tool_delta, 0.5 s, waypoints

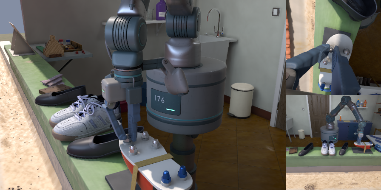R -35 323 631, 1 100 1, 92 -1 39, 12. Base. Camera 470, 0 33 95, 100 1 0

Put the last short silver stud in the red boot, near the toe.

R494496502501500635498 B500500500
